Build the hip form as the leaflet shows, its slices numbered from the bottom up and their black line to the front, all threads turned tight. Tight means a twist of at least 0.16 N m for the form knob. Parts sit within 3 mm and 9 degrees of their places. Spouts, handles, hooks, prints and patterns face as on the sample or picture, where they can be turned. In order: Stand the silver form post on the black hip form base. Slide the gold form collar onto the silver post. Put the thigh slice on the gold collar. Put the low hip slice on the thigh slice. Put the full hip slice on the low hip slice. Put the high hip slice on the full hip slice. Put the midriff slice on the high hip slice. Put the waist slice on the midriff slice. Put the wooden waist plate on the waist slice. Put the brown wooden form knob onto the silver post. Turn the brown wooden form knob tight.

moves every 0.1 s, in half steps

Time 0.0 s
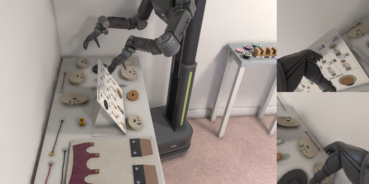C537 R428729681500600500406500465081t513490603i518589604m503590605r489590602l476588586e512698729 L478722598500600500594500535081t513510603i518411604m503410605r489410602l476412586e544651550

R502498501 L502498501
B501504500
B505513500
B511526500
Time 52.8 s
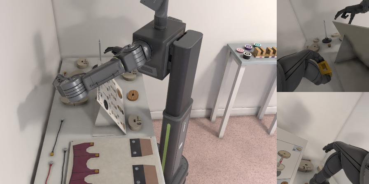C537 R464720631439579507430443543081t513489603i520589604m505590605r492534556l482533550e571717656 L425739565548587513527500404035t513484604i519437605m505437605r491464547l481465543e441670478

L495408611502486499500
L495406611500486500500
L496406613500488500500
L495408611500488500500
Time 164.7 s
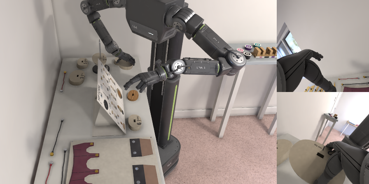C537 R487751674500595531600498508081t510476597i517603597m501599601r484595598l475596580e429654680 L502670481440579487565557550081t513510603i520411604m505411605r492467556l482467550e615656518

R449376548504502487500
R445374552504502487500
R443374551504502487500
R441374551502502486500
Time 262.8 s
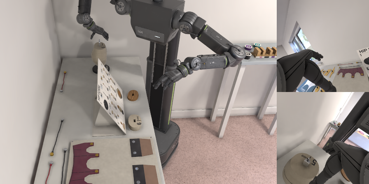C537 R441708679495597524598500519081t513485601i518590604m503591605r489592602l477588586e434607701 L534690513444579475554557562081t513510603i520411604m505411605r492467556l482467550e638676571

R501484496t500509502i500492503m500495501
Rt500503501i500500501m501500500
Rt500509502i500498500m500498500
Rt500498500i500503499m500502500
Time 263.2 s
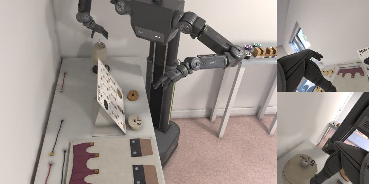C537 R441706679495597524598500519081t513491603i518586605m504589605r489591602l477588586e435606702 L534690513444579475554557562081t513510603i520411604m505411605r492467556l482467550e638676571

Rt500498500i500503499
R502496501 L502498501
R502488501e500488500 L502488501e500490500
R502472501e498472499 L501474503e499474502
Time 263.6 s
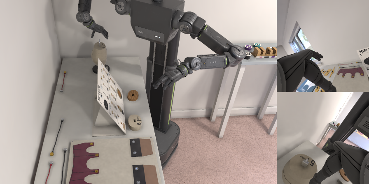C537 R441706678495597524598500519081t512489603i518589604m503590606r489591602l477588586e435605702 L534689513444579475554557562081t513510603i520411604m505411605r492467556l482467550e638676571

R501456503e498456499 L501454503e500456500
R501440503e504442501 L501440503e501444498
R501434503e508438501 L501434503e501438496
R502438501e506440502 L502438501e501442498
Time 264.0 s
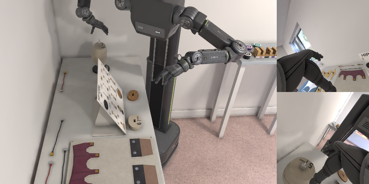C537 R441697679495597525598500519081t512489603i518589604m503590606r489591602l477588586e436597702 L534681513444579475554557562081t513510603i520411604m505411605r492467556l482467550e638668571

R502442501e502444501 L502442501e501444498
R500446500e500446500 L502444501e500446500
R499448502e498448499 L501446503e500448500
R499448502e498448499 L501448503e500448500
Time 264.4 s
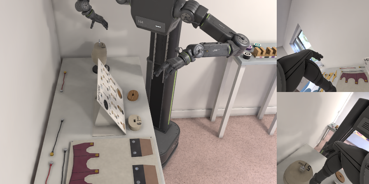C537 R441688678495597524598500519081t512489603i518589604m503590606r489591602l477588586e436587702 L534672513444579475554557562081t513510603i520411604m505411605r492467556l482467550e638658571

R501454503e496452499 L501452503e499452502
R502464501e490460498 L502464501e499458504
hold
hold
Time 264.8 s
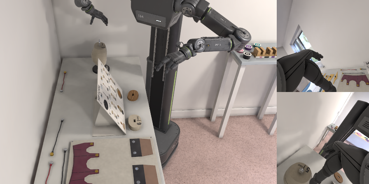C537 R441681678496597524598500519081t512489603i518589604m503590606r489591602l477588586e435581702 L534665513444579475554557562081t513510603i520411604m505411605r492467556l482467550e638651572

hold
hold
hold
L501496503 B501502499
B504509494
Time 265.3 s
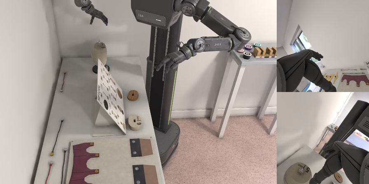C537 R442681678496597524598500519081t512489603i518589604m503590606r489591602l477588586e435580701 L534665513444579475554557562081t513510603i520411604m505411605r492467556l482467550e638651571

R502498501 B509521486
B515534478
B520544472
B524552467
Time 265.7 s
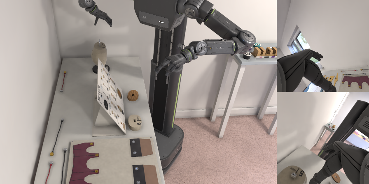C537 R451681674497597524599500513081t513489603i518589604m503590606r489591602l477588586e446580696 L534664503443579478558557558081t513510603i520411604m505411605r492467556l482467550e641651554

L505504491 B526556463
B527558462
B526556464
B524551467
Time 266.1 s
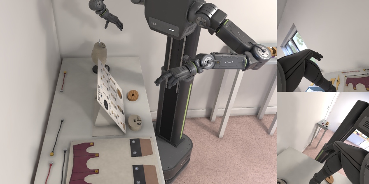C537 R469681659500597525600500503081t512489603i518589604m503590606r489591602l477588586e466580683 L533665480441579485563557552081t513510603i520411604m505411605r492467556l482467550e645651521

B520543471
B515534477
B510523485
B505510494
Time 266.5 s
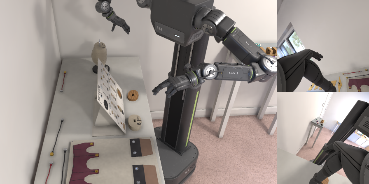C537 R480680649501597525600500496081t512489603i518589604m503590606r489591602l477588586e478580675 L531665466440579490567557548081t513510603i520411604m505411605r492467556l482467550e645651500

hold
hold
hold
hold
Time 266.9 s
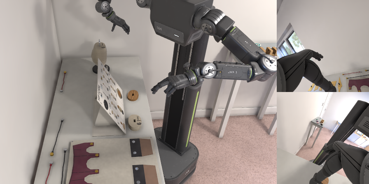C537 R479681651501597525600500495081t512489603i518589604m503590606r489591602l477588586e478580674 L530664468440579489567557547081t513510603i520411604m505411605r492467556l482467550e645651500

hold
hold
hold
hold
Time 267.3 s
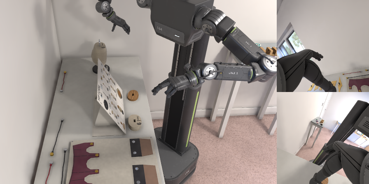C537 R480681650501597525600500496081t512489603i518589604m503590606r489591602l477588586e478580674 L531665467440579489567557547081t513510603i520411604m505411605r492467556l482467550e645651500

hold
hold
hold
R504510486500510500500
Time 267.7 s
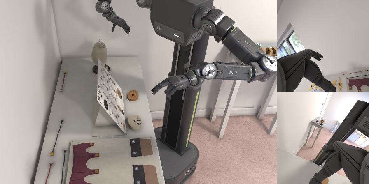C537 R479681650501597525600500495081t512489603i518589604m503590606r489591602l477588586e478580674 L530665467440579489567557547081t513510603i520411604m505411605r492467556l482467550e645651500

R507522473498520500500
R509536457498534502500
R511544447498542502500
R512550439498548502500
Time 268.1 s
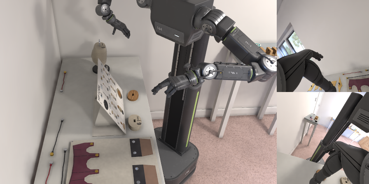C537 R481686644505597524598500480081t513489603i518589604m503590606r489591602l477588586e475586675 L530665467440579489567557547081t513510603i520411604m505411605r492467556l482467550e645651500

R512552435496550501500
R512552435496550501500
R514552435496550503500
R514552435496550503500
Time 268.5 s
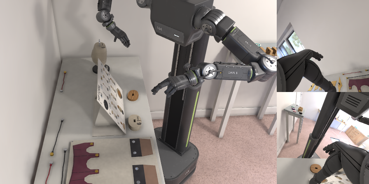C537 R482695633510597520588500453081t513489603i518589604m503590606r489591602l477588586e470595676 L530665467440579489567557547081t513510603i520411604m505411605r492467556l482467550e645651500

R514552435496550503500
R512552435496550501500
R512552435496550501500
R514552435496552503500
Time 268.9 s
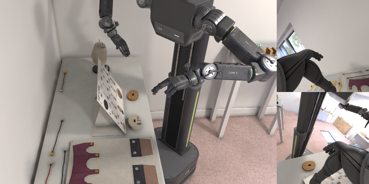C537 R484704622514598515571501430081t513489603i518589604m503590606r489591602l477588586e466604675 L530665467440579489567557547081t513510603i520411604m505411605r492467556l482467550e645651500

R514552437496552503500
R514550437496550503500
R516550437496550503500
R516548439498548504500
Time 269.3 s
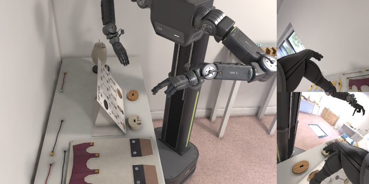C537 R487713611516598509548501412081t513489603i518589604m503590606r489591602l477588586e462614674 L530665467440579489567557547081t513510603i520411604m505411605r492467556l482467550e645651500

R518546440498548504500
R517542442498546502500
R519538446498546502500
R517538448500544502500
